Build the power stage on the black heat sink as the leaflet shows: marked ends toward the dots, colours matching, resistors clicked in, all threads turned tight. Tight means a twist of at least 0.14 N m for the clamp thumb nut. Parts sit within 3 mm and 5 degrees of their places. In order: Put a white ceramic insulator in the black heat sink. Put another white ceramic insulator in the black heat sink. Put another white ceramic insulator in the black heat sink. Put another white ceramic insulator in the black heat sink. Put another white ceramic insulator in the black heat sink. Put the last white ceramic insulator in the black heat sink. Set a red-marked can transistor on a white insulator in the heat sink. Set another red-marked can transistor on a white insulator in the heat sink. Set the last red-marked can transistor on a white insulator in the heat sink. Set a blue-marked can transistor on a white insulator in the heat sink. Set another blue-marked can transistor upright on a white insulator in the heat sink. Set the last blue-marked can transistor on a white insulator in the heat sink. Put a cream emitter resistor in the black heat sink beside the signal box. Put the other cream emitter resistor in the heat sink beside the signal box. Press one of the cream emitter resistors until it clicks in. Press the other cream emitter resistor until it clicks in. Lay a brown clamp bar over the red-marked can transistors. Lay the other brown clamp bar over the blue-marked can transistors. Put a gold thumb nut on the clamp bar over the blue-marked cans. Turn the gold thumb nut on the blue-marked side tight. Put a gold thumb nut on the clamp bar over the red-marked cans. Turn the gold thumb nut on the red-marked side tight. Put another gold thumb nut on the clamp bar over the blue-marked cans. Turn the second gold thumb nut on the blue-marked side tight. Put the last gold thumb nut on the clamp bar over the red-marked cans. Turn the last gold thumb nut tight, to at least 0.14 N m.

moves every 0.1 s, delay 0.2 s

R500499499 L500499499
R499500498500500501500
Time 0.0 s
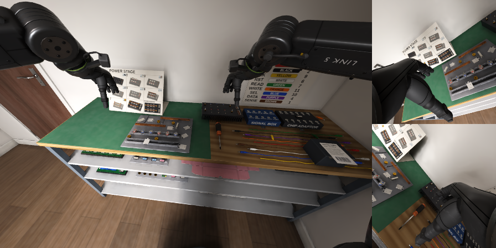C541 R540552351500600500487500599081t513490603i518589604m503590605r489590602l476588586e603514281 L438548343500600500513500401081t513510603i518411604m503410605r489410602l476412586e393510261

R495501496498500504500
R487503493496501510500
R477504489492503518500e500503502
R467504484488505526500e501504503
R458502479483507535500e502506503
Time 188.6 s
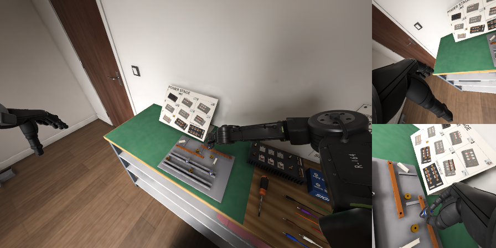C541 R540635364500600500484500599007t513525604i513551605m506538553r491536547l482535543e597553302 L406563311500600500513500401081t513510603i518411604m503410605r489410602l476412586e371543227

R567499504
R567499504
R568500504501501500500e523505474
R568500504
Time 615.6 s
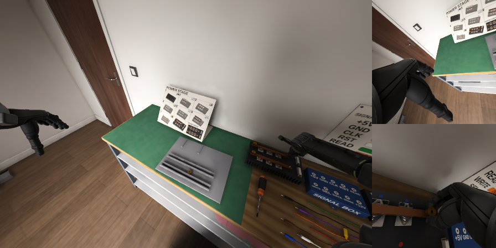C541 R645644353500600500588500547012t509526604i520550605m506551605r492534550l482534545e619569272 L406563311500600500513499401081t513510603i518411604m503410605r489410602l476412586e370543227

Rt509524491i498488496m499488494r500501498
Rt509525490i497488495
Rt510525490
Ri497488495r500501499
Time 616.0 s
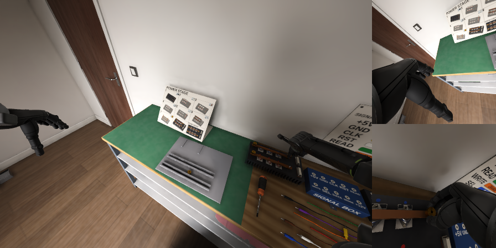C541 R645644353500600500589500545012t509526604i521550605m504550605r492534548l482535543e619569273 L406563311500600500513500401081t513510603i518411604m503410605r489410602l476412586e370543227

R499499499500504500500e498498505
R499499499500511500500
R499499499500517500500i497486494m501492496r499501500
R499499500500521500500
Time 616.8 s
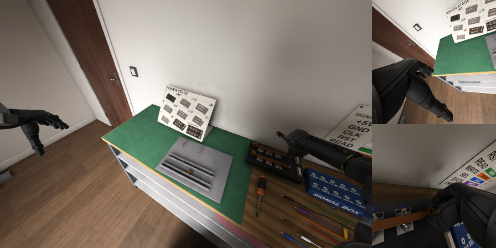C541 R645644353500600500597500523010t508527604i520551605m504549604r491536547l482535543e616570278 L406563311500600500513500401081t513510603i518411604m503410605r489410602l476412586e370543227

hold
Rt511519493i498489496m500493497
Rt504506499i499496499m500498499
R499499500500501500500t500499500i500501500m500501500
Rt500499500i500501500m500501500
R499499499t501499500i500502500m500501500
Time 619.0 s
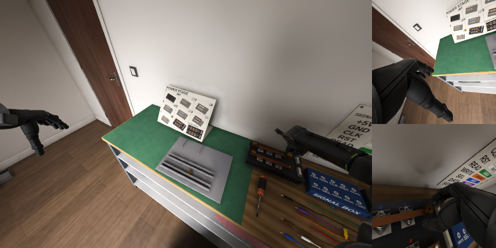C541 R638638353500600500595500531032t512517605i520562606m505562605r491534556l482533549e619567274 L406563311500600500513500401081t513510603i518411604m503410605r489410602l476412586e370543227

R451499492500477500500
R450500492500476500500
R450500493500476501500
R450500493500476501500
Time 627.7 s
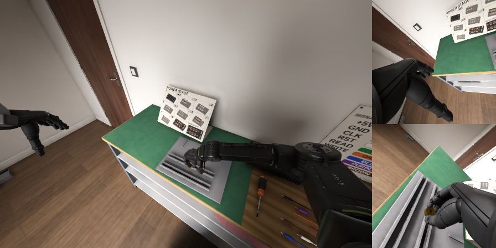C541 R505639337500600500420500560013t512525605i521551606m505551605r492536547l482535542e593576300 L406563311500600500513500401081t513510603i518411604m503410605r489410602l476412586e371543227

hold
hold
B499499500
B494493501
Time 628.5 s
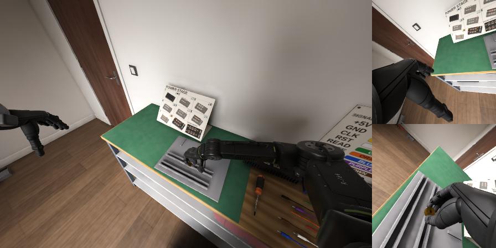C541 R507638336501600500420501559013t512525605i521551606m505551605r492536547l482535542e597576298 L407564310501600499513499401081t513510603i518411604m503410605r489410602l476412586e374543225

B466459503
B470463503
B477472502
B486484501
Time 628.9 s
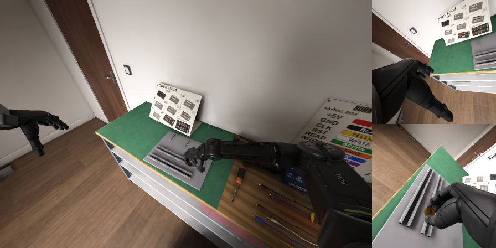C540 R504638337500600500420500559013t512525605i521551606m505551605r492536547l482535542e591576302 L405563311500600500513500401081t513510603i518411604m503410605r489410602l476412586e369543228

hold
hold
hold
hold
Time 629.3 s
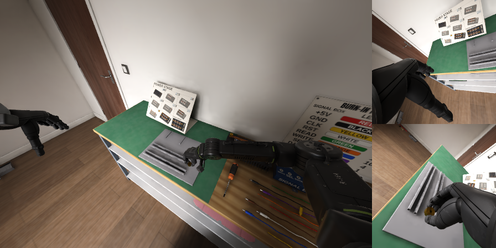C540 R504638337500600500420500559013t512525605i521551606m505551605r492536547l482535542e592576301 L405563311500600500513500401081t513510603i518411604m503410605r489410602l476412586e370543227

hold
hold
hold
hold
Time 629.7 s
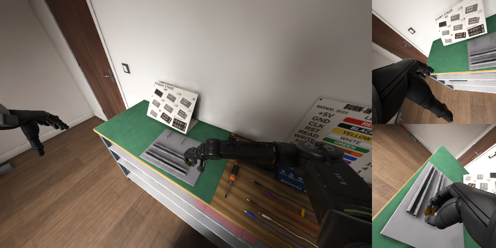C541 R505638337500600500420500559013t512525605i521551606m505551605r492536547l482535542e593576301 L406563311500600500513500401081t513510603i518411604m503410605r489410602l476412586e371543227

hold
hold
hold
hold
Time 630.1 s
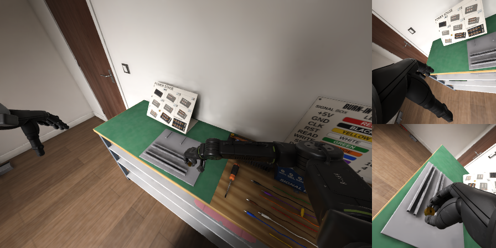C541 R505638337500600500420500559013t512525605i521551606m505551605r492536547l482535542e594576300 L406563311500600499513499401081t513510603i518411604m503410605r489410602l476412586e371543226

R513499501
R525500504500499500500
R542500507
R554500509500498500500
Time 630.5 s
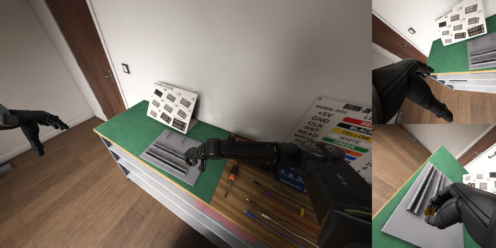C541 R508638337500600500419500559013t512525605i521551606m505551605r492536547l482535542e596575299 L406563311500600500513500401081t513510603i518411604m503410605r489410602l476412586e371543227

R563499510500498500500
R568499511500497500500
R569499512
R569499512500498500500
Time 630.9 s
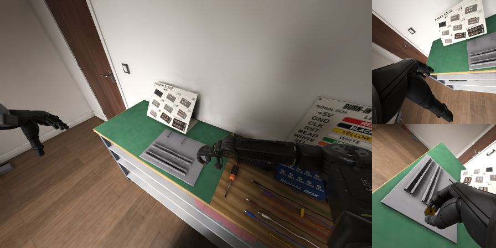C541 R527638341500600500418500557013t512525605i521551606m505551605r492536547l482535542e607570291 L406563311500600500513500401081t513510603i518411604m503410605r489410602l476412586e371543227

R570500512500498500500i497489496
R570500512500497500500i497490497
R570499512500497500500t503514496i497489496m500496498e515492479
R569499512500497500500t503515495m500495498e511493484
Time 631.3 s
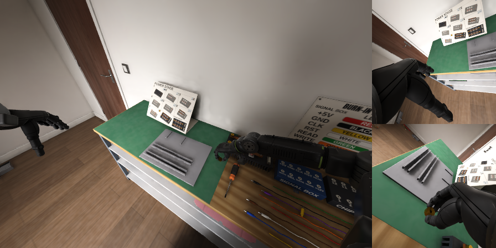C541 R551638345500600500417500555013t512525605i520551606m505551605r492536547l482535542e615566281 L406563311500600500513500401081t513510603i518411604m503410605r489410602l476412586e371543227

R569499512500497500500t503517495i498488496
R569499512
R568499512501497500500
R568499512i498487495
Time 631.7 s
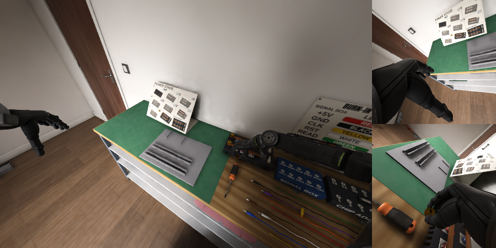C541 R574638350500600499415500552013t512525605i520551606m505551605r492536547l482535542e618564276 L406563311500600500513500401081t513510603i518411604m503410605r489410602l476412586e370543227

R566500512501497500500
R561501511
R547504507
R532506504500499499500
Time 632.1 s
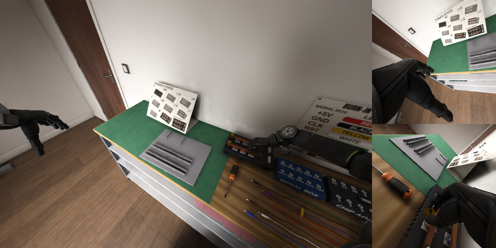C541 R597638354499600500413499550013t512525605i520551606m505551605r492536547l482535542e618566277 L406563311500600500513500401081t513510603i518411604m503410605r489410602l476412586e370543227

R519506502500499499500
R510505501t502512496i498490496m500498499
R505503500i498490497
hold
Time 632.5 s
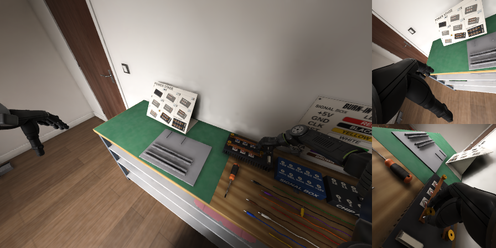C541 R606640355499600500413499549013t512525605i520551606m505551605r492536547l482535542e615569279 L406563311500600500513500401081t513510603i518411604m503410605r489410602l476412586e370543227

hold
hold
hold
hold
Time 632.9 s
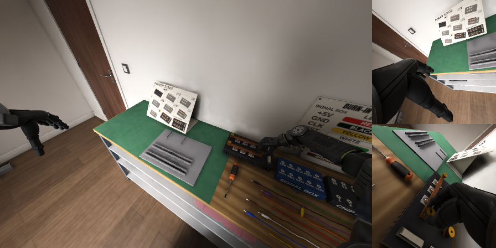C541 R606641356500600500413500549013t512525604i520551606m505551605r492536547l482535542e615569280 L406563311500600500513500401081t513510603i518411604m503410605r489410602l476412586e370543227

R499499499
hold
R499499499
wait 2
R500500499499500502500
R500500499499500503500
R500501500498500504500
R501500500498500503500
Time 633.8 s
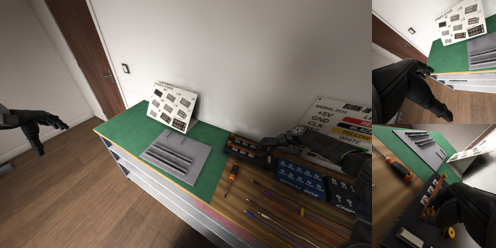C541 R606641356499600499413499549013t512525604i520551606m505551605r492536547l482535542e615570280 L406563311500600500513500401081t513510603i518411604m503410605r489410602l476412586e370543227

hold
hold
R500499499500500501500
hold
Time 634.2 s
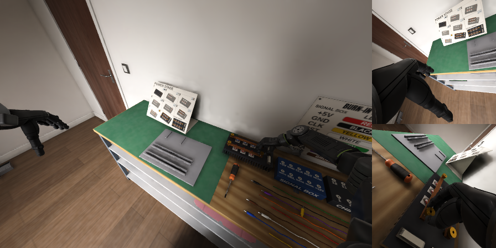C541 R606641356495600497413497549013t512525604i520551606m505551605r492536547l482535542e613571282 L406563311500600500513500401081t513510603i518411604m503410605r489410602l476412586e370543227

hold
hold
hold
R501499499
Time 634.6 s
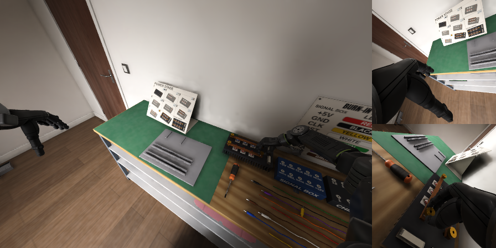C541 R606641356495600497413497549013t512525604i520551606m505551605r492536547l482535542e613571282 L406563311500600500513500401081t513510603i518411604m503410605r489410602l476412586e370543227

R501500499
R500502499
R500503498t503512497i498489496
R500504498
R500503499
R500502499
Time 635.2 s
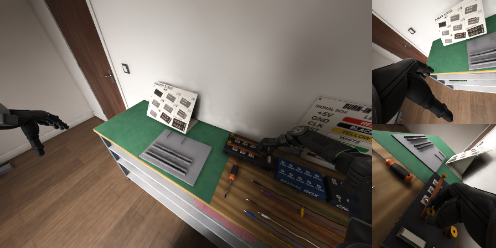C541 R607642356495600497413497549014t512525604i521550606m505551605r492536547l482535542e613572282 L406563311500600500513500401081t513510603i518411604m503410605r489410602l476412586e370543227

R500501499
hold
hold
R500501499499520500500t503514496m500497499e512490484
R500501498499540500500t503516496i497488496m500496499
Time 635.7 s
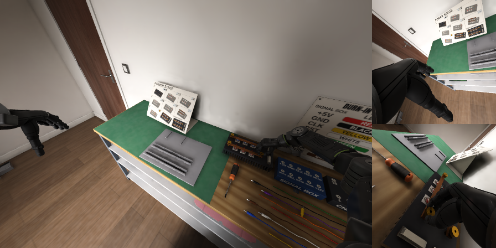C540 R607643356495600497413497549013t512525604i521550606m505551605r492536547l482535542e613572283 L406563311500600500513500401081t513510603i518411604m503410605r489410602l476412586e371543227

R500501497500552500500
R501501497501554500500
R500501497502550501500i497488495
R499500498502543501500
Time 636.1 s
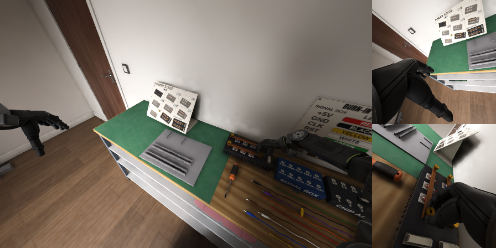C540 R607643356495600498441499580013t511526605i520551606m506551605r492536547l482535542e620566273 L406563311500600500513500401081t513510603i518411604m503410605r489410602l476412586e371543227

R498500498502537502500
R498501498502534502500
R498501498501536501500
R499500498501541500500
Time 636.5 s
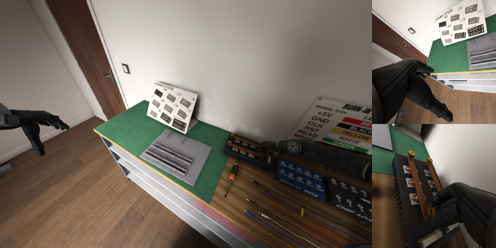C540 R607643356495600501487498599013t511526605i520551606m506551605r492536547l482535542e622562269 L406564311500600499513499401081t513510603i518411604m503410605r489410602l476412586e371543227

R499500499501547500500t506514496m499495498
R499500500502553499500
R499500500502558499500e487511525
R499499499502561499500
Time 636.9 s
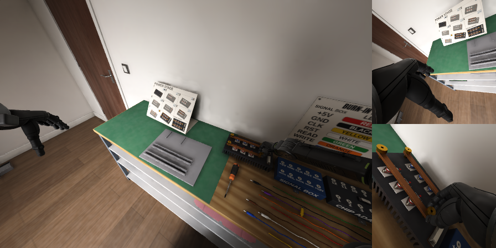C540 R607643355495600503534498594013t511526605i520552606m505552605r492536547l482535542e622564270 L406563311500600500513500401081t513510603i518411604m503410605r489410602l476412586e370543227

R499499499501556499500
R498499499501539499500
hold
hold
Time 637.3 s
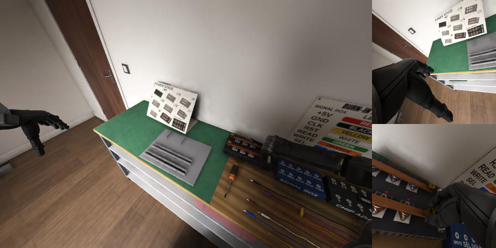C540 R607643355499600506584497554013t512526605i519551606m505551605r492536547l482535542e617567279 L406563311500600500513500401081t513510603i518411604m503410605r489410602l476412586e371543227

hold
Rt503514496
Rt503513496i499489496m500497499
R499500500t501506499i500495499m500498500
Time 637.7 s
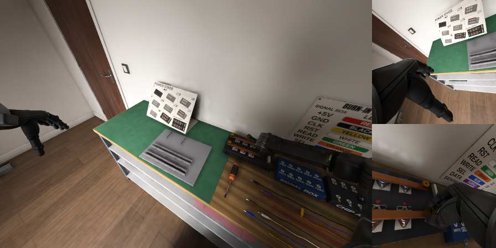C541 R606643355501600507590496544013t512526605i519551606m505551605r492536547l482535542e615568280 L406563311500600500513500401081t513510603i518411604m503410605r489410602l476412586e370543227

R499500500500498500500t501500500i499500500m500501500
R500500500500489500500t500499500i499501500
R500500500500477500500t501498500i499502500m500502500
R501500499500460500500t501498500i500502500m500502500
R501500499500445500500t501496500i500504500m500504500
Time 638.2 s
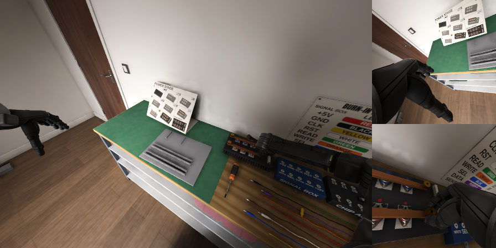C541 R606643356500600507584496554017t512524605i519553606m505553606r492536547l482535542e617567278 L406563311500600500513500401081t513510603i518411604m503410605r489410602l476412586e371543227

R500499498500440500500t500496499i500505499m500505499r500500503l500499503
R501499497500443501500t500498499r500499503
R501499498501448501500i501502500r500498506l500498505e506488491
R501498500501455501500i501500500m501500500l500499502
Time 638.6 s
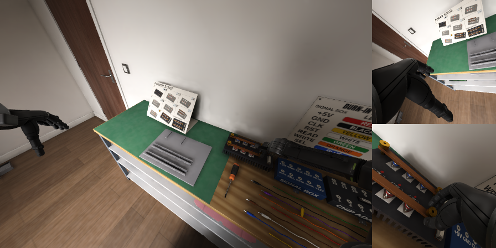C540 R606644355496600503536498593025t512520604i519558606m505558605r492535549l482534544e622564270 L406563311500600500513500401081t513510603i518411604m503410605r489410602l476412586e370543227

R501497501502461500500r500500503
R502497501502466500500r500500502l501500501
R502497501502468500500r500500502
R501498500501465500500
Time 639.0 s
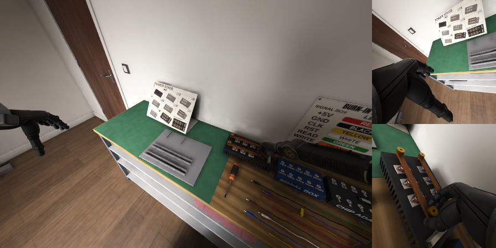C541 R606644355494600501488498599025t512520604i520558606m506558605r492534554l482533547e622561269 L406563311500600499513499401081t513510603i518411604m503410605r489410602l476412586e370543227

R499498500501456501500l500500501
R498498501501446501500l500500501
R497498501501437502500l500500502
R497498501501435502500
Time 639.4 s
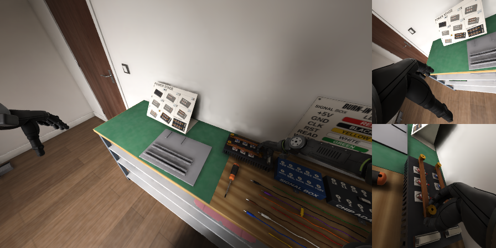C540 R607644355495600498444499583025t512520604i520558606m506558605r492534555l482533548e619566274 L406563311500600500513500401081t513510603i518411604m503410605r489410602l476412586e370543227

R497498499501451502500
R497498498501472501500
hold
hold
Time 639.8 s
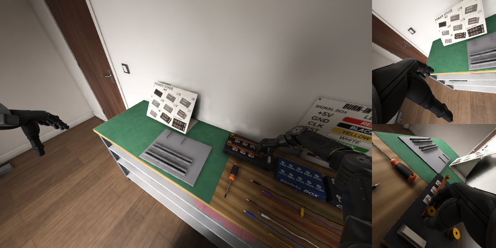C541 R606644355494600496407496537025t512520604i520558606m506558605r492534555l482533550e609573286 L406563311500600499513499401081t513510603i518411604m503410605r489410602l476412586e370543226

hold
hold
R500499500502500497500
R500499500504500495500
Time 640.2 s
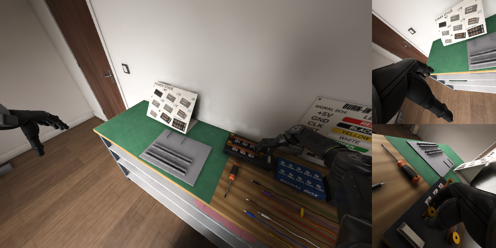C540 R606643355495600496406496534025t512520604i520558606m506558605r492534555l482533550e608573288 L406563311500600500513500401081t513510603i518411604m503410605r489410602l476412586e370543227

R500499499504500495500
hold
hold
hold
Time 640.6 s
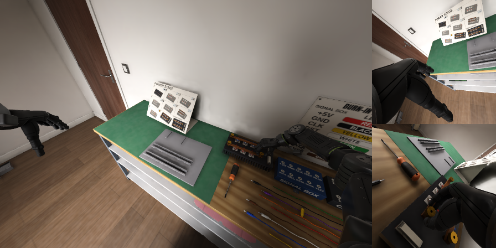C541 R607643356500600500406500534025t512520604i520558606m506558605r492534555l482533550e611572285 L406563311500600500513500401081t513510603i518411604m503410605r489410602l476412586e370543227

hold
Rt500504501i500494500m500496501
hold
Rt500504500i500494500m500495500
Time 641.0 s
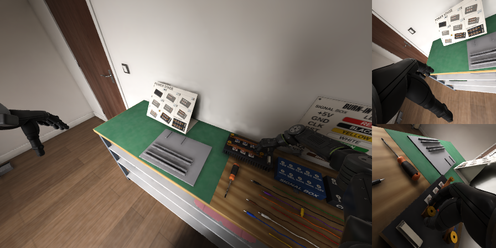C541 R607644356500600500406500534024t512521604i520557606m506557605r492534555l482533550e611572285 L406563311500600499513499401081t513510603i518411604m503410605r489410602l476412586e370543226

Rt500506500i500494500m500494500
Rt500506500i500499500m500494500
R500499499t500502499i499497499m500499499
R500499499t501507498i499495498m499497498r500500499
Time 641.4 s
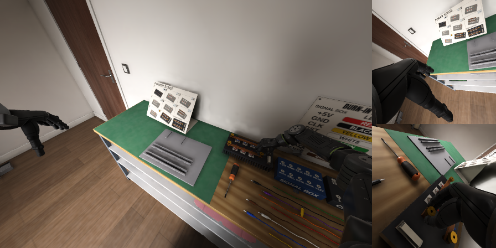C541 R607643356500600500406500534015t512524605i521552606m506552606r492534555l482533550e611572285 L406563311500600500513500401081t513510603i518411604m503410605r489410602l476412586e370543227

Rt502511496i499493498m499496497r500500497l500500498
R500499499500512500500
R500499499500532500500i499493498m500495498l501500498
R500499498500550500500r500500498l501500498
R500499498501558500500t501511497i498492498r500500498
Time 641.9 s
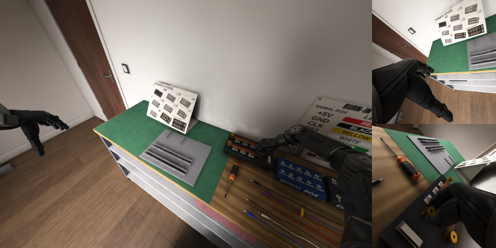C541 R607644356500600500409500541014t512525604i521552606m505551605r492534553l482533548e614570281 L406563311500600499513499401081t513510603i518411604m503410605r489410602l476412586e370543226

R499499498501557500500t502513496i498491497m500495498r500500498l500500498
R499499498502551501500t502514496m500494498r500500498l500500498
R498499498502545501500i498490497r500500498
R498499498502541501500r500500498l500500498
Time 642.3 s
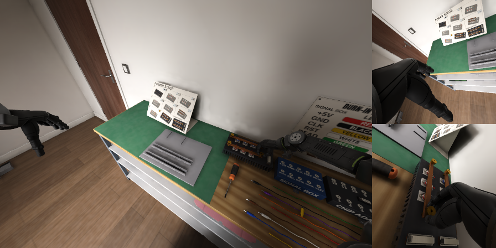C540 R607644356502600498451502587013t512526604i521552606m505551605r492534551l483533546e621564271 L406563311500600500513500401081t513510603i518411604m503410605r489410602l476412586e371543227

R498499499501542501500
R498499499501545500500t505513496r499501499l500501499
R498498500501549499500
R498498500502556499500e492507516
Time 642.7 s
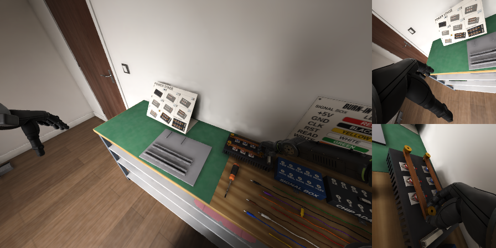C541 R606644355499600498498502600013t510526604i521551606m505552605r492534549l482533544e622562269 L406563311500600499513499401081t513510603i518411604m503410605r489410602l476412586e370543226

R498498500502562499500
R498498500502565499500t505513496m499492496r500501499l500501499
R498498500501562498500
R498498500500544498500
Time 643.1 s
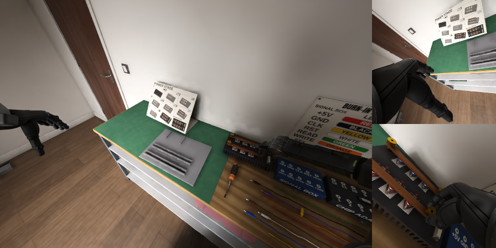C540 R606643356499600500559501581013t511526604i521551606m505552606r491534548l482534544e618565275 L406563311500600500513500401081t513510603i518411604m503410605r489410602l476412586e370543227

hold
hold
hold
hold
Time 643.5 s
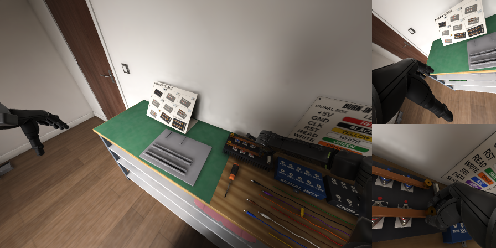C541 R606643355500600500589500545013t511526604i521551606m504552605r491535547l482535543e614568281 L406563311500600500513499401081t513510603i518411604m503410605r489410602l476412586e370543227

Rt506513496m500493498r500501500
R498498500500499500500t503506499i499496499m500497499
R499498500500496500500t499500500i500501500m500500499r500499500
R499499500500485500500t498499500m500501500r500499500
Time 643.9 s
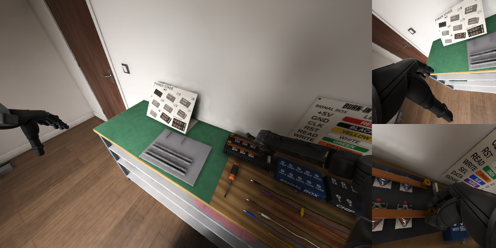C541 R606643355500600500590500544014t513526604i521551606m504552606r492536547l482535543e614568282 L406563311500600500513500401081t513510603i518411604m503410605r489410602l476412586e370543227

R500499499500472500500t498498500i500502500m500501500
R500499499500455500500t500498500i500502500m500501500e515489478
R501499498500443500500t500496500i500503500m500502500
R501499498500437500500t501496499i500506499m500505499r500499502l500499501
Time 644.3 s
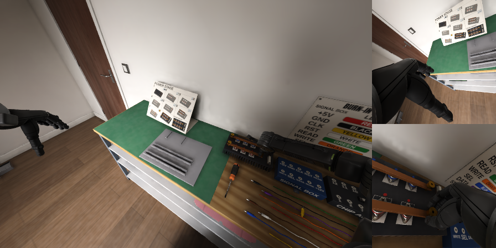C541 R606643356500600500574500567018t511524605i521553606m504554606r492535547l482535543e618566277 L406563311500600500513499401081t513510603i518411604m503410605r489410602l476412586e371543226

R501500497500437500500t501498500i499505499m501505499r500499505l500498505
R501499498501443500500i499503500m501502500r500499504l500499503
R501498500502451500500
R502498501502457500500r500500502l500500501
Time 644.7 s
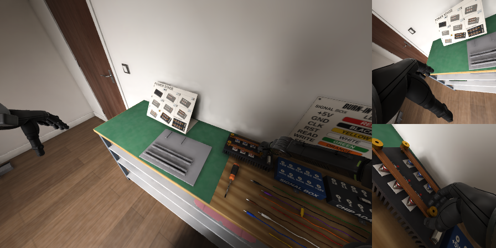C540 R606644355500600498511502599026t512520604i520558605m505559605r492534551l482533546e622563270 L406563311500600500513500401081t513510603i518411604m503410605r489410602l476412586e370543227

R502498501502460500500m500499500
R502498501501457500500
R501498500501453501500r500500502l500500501
R499498500501447502500l501500501
